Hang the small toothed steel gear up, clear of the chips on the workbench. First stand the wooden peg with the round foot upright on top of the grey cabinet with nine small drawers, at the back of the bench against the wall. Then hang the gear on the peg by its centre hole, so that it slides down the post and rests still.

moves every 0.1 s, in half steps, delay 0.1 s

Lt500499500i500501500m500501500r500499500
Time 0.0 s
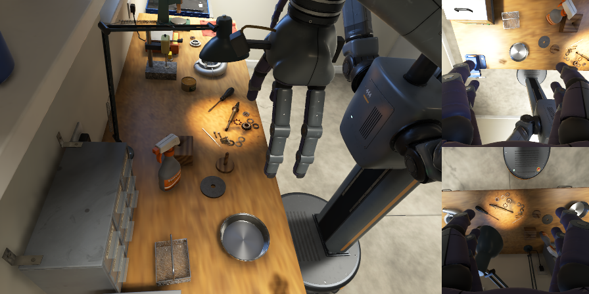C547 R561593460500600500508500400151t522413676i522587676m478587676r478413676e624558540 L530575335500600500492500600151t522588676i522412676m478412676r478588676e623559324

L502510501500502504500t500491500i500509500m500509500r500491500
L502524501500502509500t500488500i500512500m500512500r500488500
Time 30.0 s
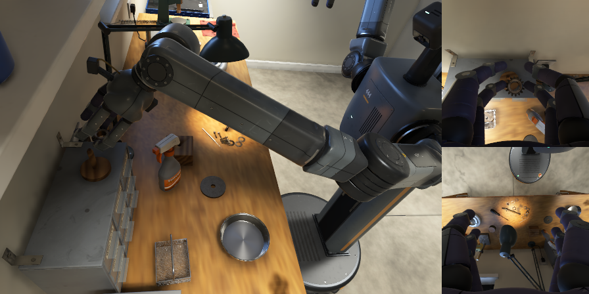C547 R577564479499600499508499400151t522413676i522587676m478587676r478413676e653550533 L439611358433574495493500600032t522525676i522475676m478472676r478528676e581597337

L475506478r500474491
L489500490m500526491
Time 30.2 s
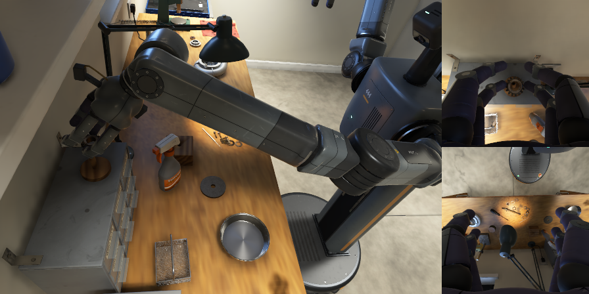C547 R577564479499600499508499400151t522413676i522587676m478587676r478413676e653550533 L436612355433574495493500600032t522525676i522475676m478472676r478528676e580597340

L496498498r500473491
hold
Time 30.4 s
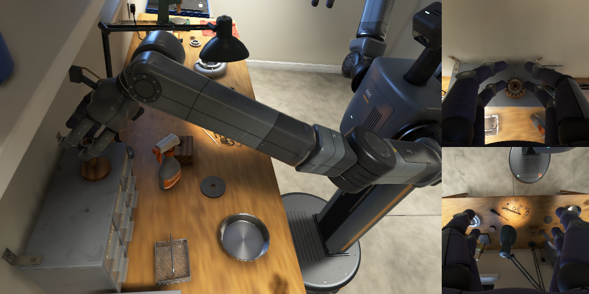C547 R577564479499600499508499400151t522413676i522587676m478587676r478413676e653550533 L436612355432573495493500600032t522525676i522475676m478472676r478528676e579597340

Lm500527491
Lr500472490
L497504501
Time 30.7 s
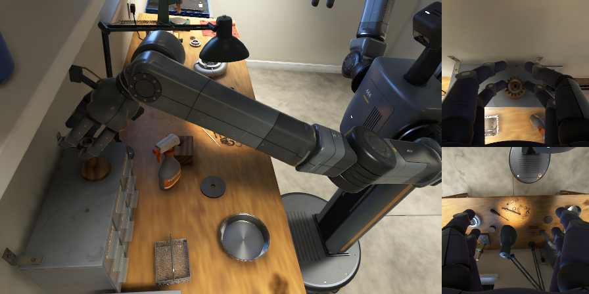C547 R577564479499600499508499400151t522413676i522587676m478587676r478413676e653550533 L436612355432573495493500600032t522525676i522475676m478472676r478528676e579597340

L496508500m500528490r500471490
L496512500
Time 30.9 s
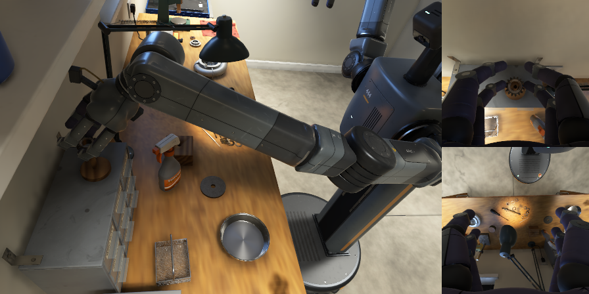C547 R577564479499600499508499400151t522413676i522587676m478587676r478413676e653550533 L435613355432573495493500600032t522525676i522475676m478472676r478528676e579598341

L498516499m500529490r500471489
L500522500
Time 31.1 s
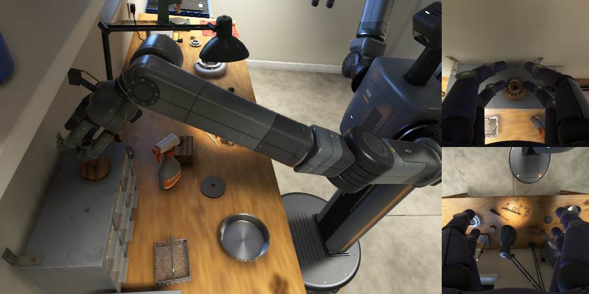C547 R577564479499600499508499400151t522413676i522587676m478587676r478413676e653550533 L435615355432573495493500600032t522525676i522475676m478472676r478528676e579599340

L500526500m500530489r500470489
L502532501
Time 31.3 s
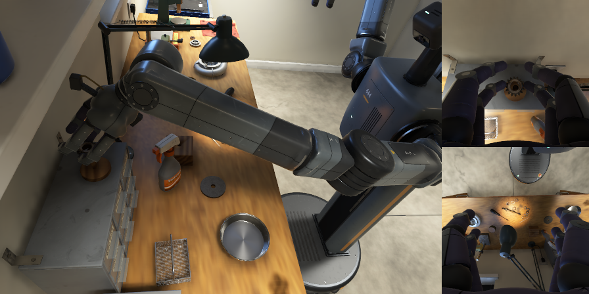C547 R577564479499600499508499400151t522413676i522587676m478587676r478413676e653550533 L435618355432573495493500600032t522525676i522475676m478472676r478528676e579600339

L502536501
L500538500m500531488r500469488
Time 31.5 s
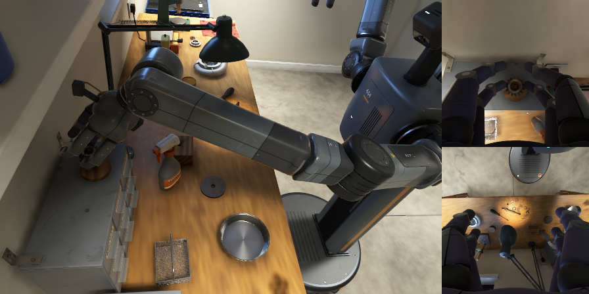C547 R577564479499600499508499400151t522413676i522587676m478587676r478413676e653550533 L435622355432573495493500600032t522525676i522475676m478472676r478528676e580602337

L500536500
L500530500
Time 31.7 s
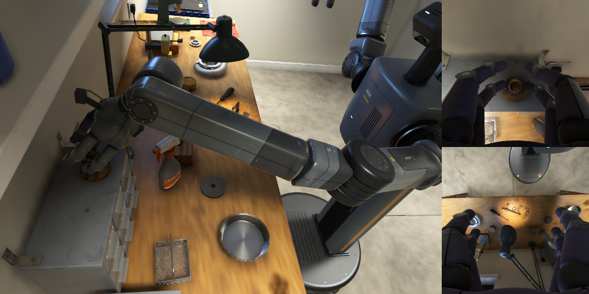C547 R577564479499600499508499400151t522413676i522587676m478587676r478413676e653550533 L435626355432573495493500600032t522525676i522475676m478472676r478528676e580603335

L502524501m500532488r500468488
L502520501
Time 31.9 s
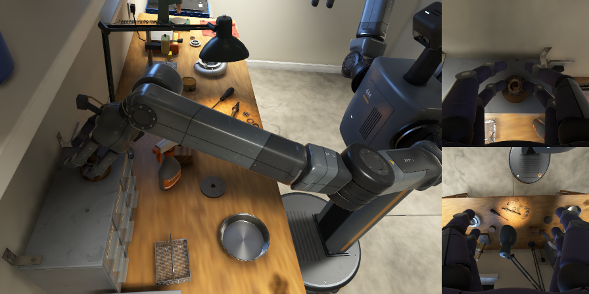C547 R577564479499600499508499400151t522413676i522587676m478587676r478413676e653550533 L435629355432573495493500600032t522525676i522475676m478472676r478528676e580604334

L502512501r500468487
L501504498m500533487r500467487
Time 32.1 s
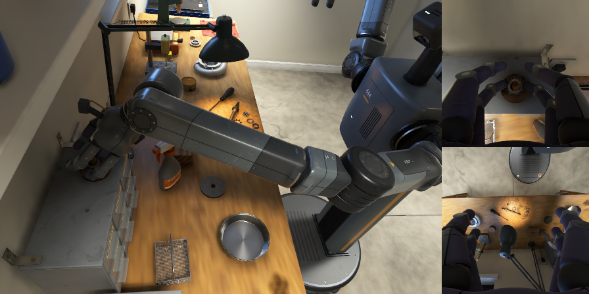C547 R577564479499600499508499400151t522413676i522587676m478587676r478413676e653550533 L435631355432573495493500600032t522525676i522475676m478472676r478528676e580605333

L501500498
hold
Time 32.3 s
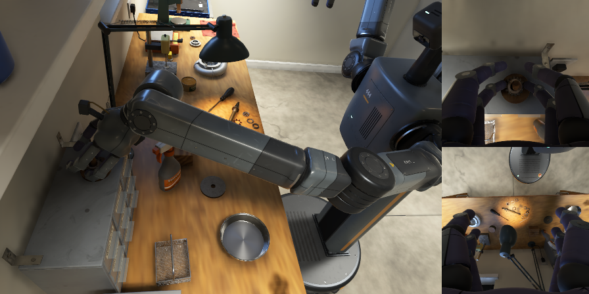C547 R577564479499600499508499400151t522413676i522587676m478587676r478413676e653550533 L435631355432573495493500600032t522525676i522475676m478472676r478528676e580605333

Lm500534486
Lr500466486
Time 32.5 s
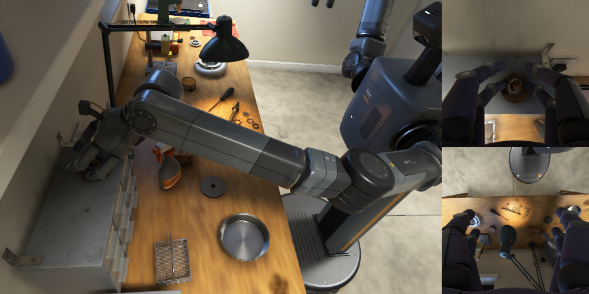C547 R577564479499600499508499400151t522413676i522587676m478587676r478413676e653550533 L435631355432573495493500600032t522525676i522475676m478472676r478528676e580605333

hold
Lt500509500i500491500m500526489r500475489
L500500500t500518500i500482500m500516491r500485491
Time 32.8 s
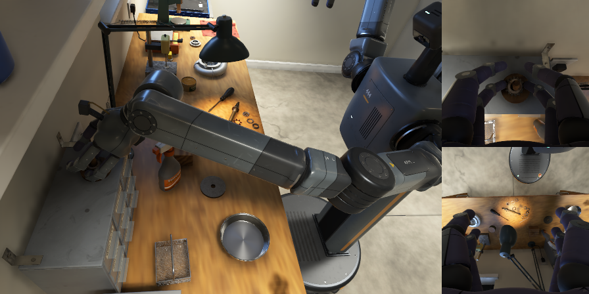C547 R577564479499600499508499400151t522413676i522587676m478587676r478413676e653550533 L435631355432573495493500600032t522526676i522474676m478472676r478528676e580605333

Lt500522500i500477500m500506494r500494494
Lm500502496r500498496
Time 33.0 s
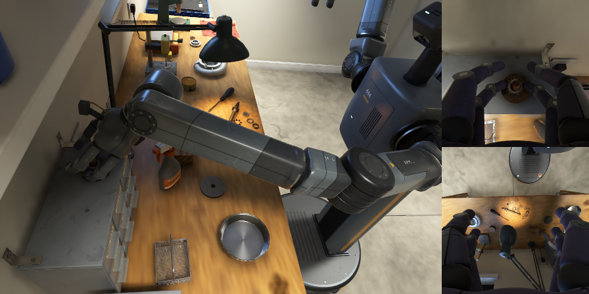C547 R577564479499600499508499400151t522413676i522587676m478587676r478413676e653550533 L435631355432573495493500600056t522538676i522463676m478472674r478529674e580605333

L500498500i500491500m500498498r500501498
Lm500495500r500505500
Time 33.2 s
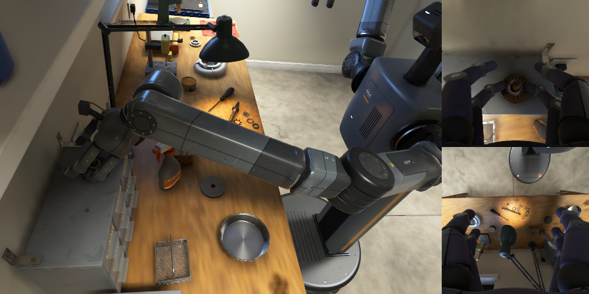C547 R577564479499600499508499400151t522413676i522587676m478587676r478413676e653550533 L435631355432573495493500600077t522548676i522452676m478471672r478530672e580605333

Lm500492501r500508501
L501498498m500487503r500513503
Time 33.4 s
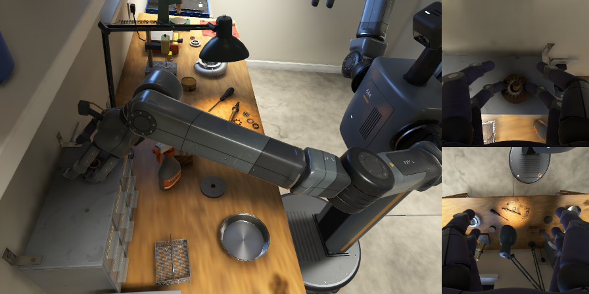C547 R577564479499600499508499400151t522413676i522587676m478587676r478413676e653550533 L434631355432573495493500600079t522549676i522451676m478468672r478532672e580605333

L501488498m500485503r500515503
L500474500m500488502r500512502
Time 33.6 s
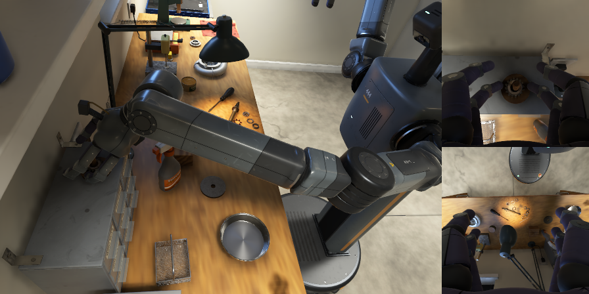C547 R577564479499600499508499400151t522413676i522587676m478587676r478413676e653550533 L435631355432573495493500600079t522549676i522451676m478460674r478540674e580605334

L508454502m500493501r500507501
L520436504
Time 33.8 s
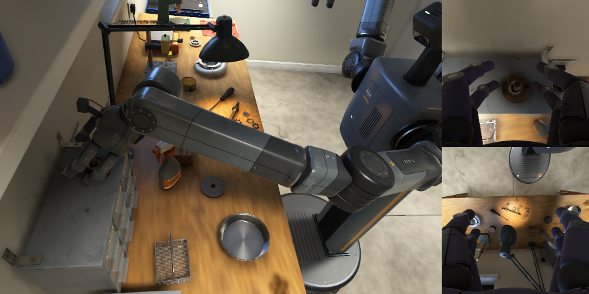C547 R577564479499600499508499400151t522413676i522587676m478587676r478413676e653550533 L435627355432573495493500600079t522549676i522451676m478453676r478548675e580603335

L544436503
L572454504e545472436
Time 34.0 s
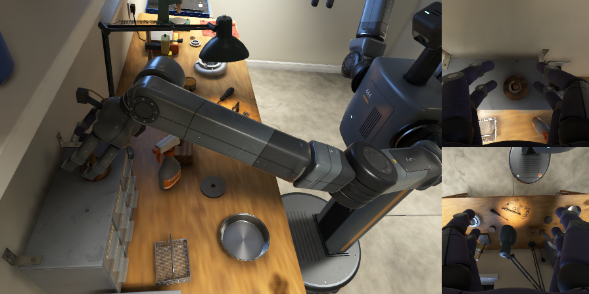C547 R577564479499600499508499400151t522413676i522587676m478587676r478413676e653550533 L437620355432573495493500600080t522549676i522451676m478451676r478549676e582600332

L589472502
R502498496 L597482504
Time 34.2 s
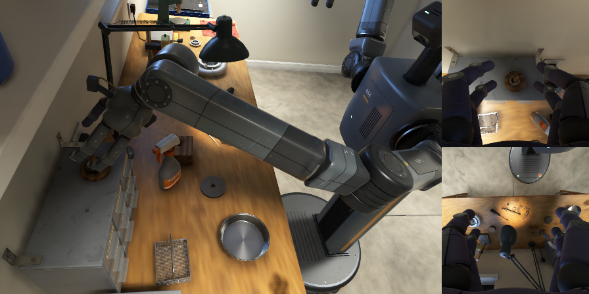C547 R577564479499600499508499400151t522413676i522587676m478587676r478413676e653550533 L446615356432573495493500600080t522549676i522451676m478451676r478549676e589597323

L594486507
L582490507
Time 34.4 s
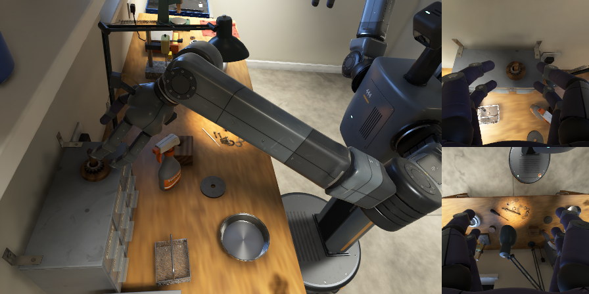C547 R577564479499600499508499400151t522413676i522587676m478587676r478413676e653550533 L457613356431572495493500600080t522549676i522451676m478451676r478549676e595597315

L569490507
L554494504
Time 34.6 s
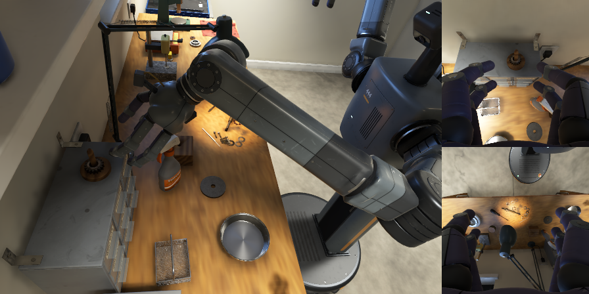C547 R577564479499600499508499400151t522413676i522587676m478587676r478413676e653550533 L465612357431572495493500600080t522549676i522451676m478451676r478549676e600597310

L538496502
hold
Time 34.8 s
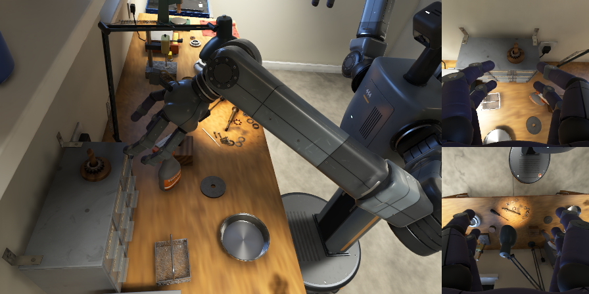C547 R577564479499600499508499400151t522413676i522587676m478587676r478413676e653550533 L471611357431573495493500600080t522549676i522451676m478451676r478549676e602597308

hold
hold
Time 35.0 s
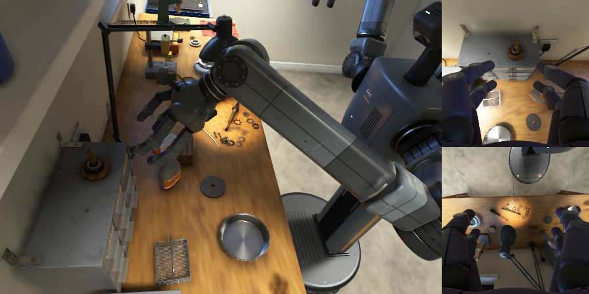C547 R577564479499600499508499400151t522413676i522587676m478587676r478413676e653550533 L472611357432573495493500600080t522549676i522451676m478451676r478549676e602597308

hold
hold
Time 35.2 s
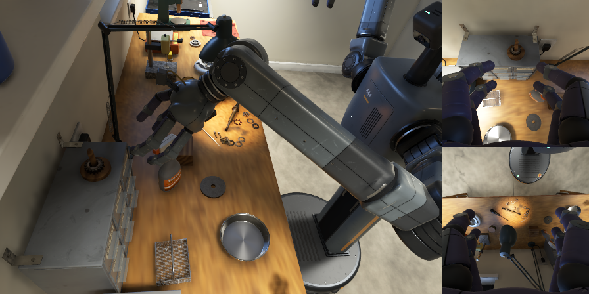C547 R577564479499600499508499400151t522413676i522587676m478587676r478413676e653550533 L472611358432573495493500600080t522549676i522451676m478451676r478549676e602597308

hold
hold
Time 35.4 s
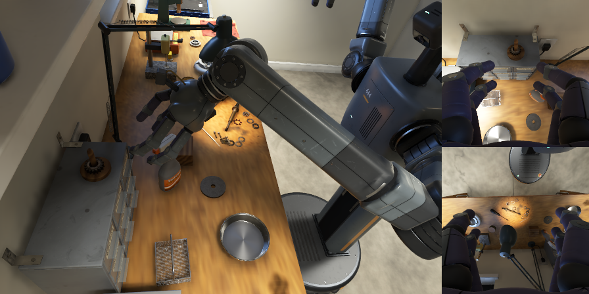C547 R577564479499600499508499400151t522413676i522587676m478587676r478413676e653550533 L472611358432573495493500600080t522549676i522451676m478451676r478549676e602597308

hold
hold
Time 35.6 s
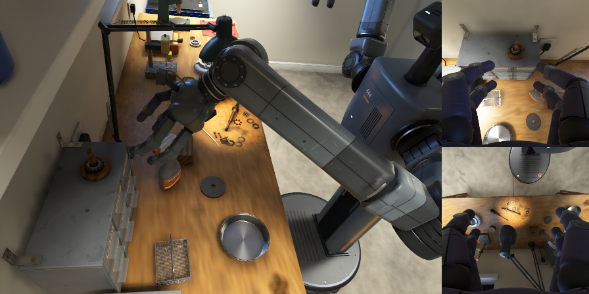C547 R577564479499600499508499400151t522413676i522587676m478587676r478413676e653550533 L472611357432573495493500600080t522549676i522451676m478451676r478549676e602597308

hold
hold
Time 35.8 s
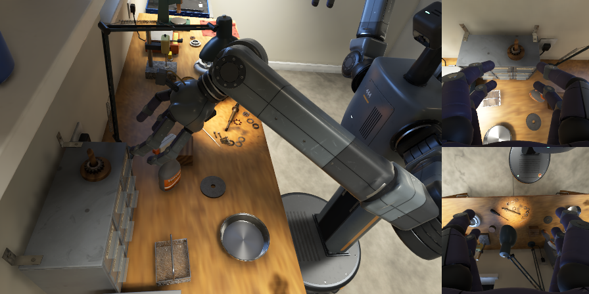C547 R577564479499600499508499400151t522413676i522587676m478587676r478413676e653550533 L472611358432573495493500600080t522549676i522451676m478451676r478549676e602597308

hold
hold
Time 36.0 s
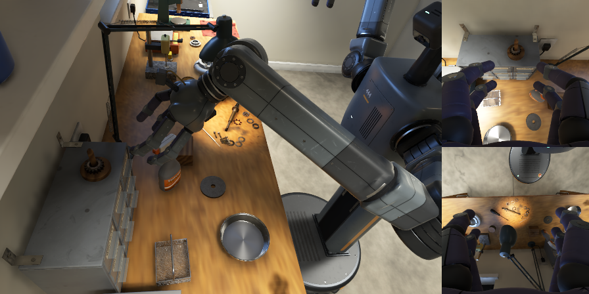C547 R577564479499600499508499400151t522413676i522587676m478587676r478413676e653550533 L472611357432573495493500600080t522549676i522451676m478451676r478549676e602597308

hold
hold
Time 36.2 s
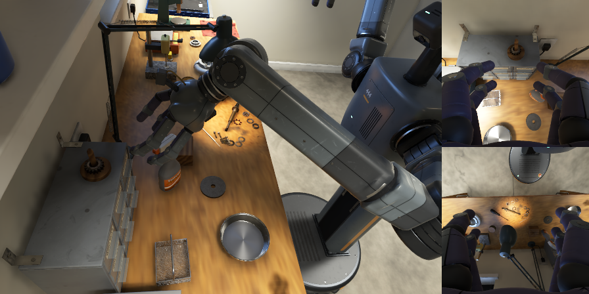C547 R577564479499600499508499400151t522413676i522587676m478587676r478413676e653550533 L472611357432573495493500600080t522549676i522451676m478451676r478549676e602597308

done
